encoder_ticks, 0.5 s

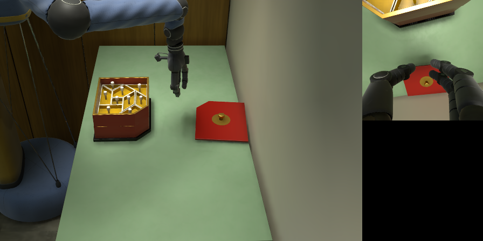R joints 76 64 -90 99 -75 -11 59, 726 -507 974, 9 -1 -100, 43 90 3, 34, tips 0 -29 176, 15 28 178, -15 27 178. Torso joints 882. Base. Camera 393 -1911 1955, 19 76 -62, 97 -22 2
2916,2779,1026,3173,1196,1920,2718,34,0,-29,176,15,28,178,-15,27,178,882,0,0,2048

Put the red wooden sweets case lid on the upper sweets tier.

2969,2595,930,2804,1209,2048,2450,33,0,-29,176,15,28,178,-15,27,178,883,0,0,2048
